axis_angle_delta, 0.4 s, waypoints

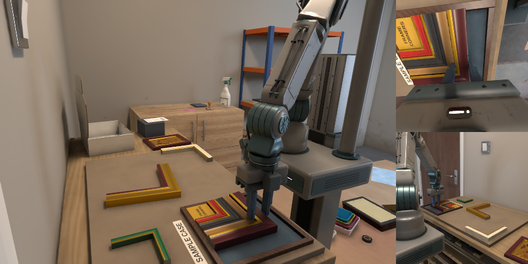R 403 287 51, 0 -1 -100, -100 1 0, 31. Base. Camera 758 713 404, -39 -87 -28, -91 41 2

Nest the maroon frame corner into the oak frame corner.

position: 0.2 -0.2 -0.1; rotation: -0.63 -0.60 -0.49 0.1; gripper: 6.0
base: 0.0 0.0 0.0
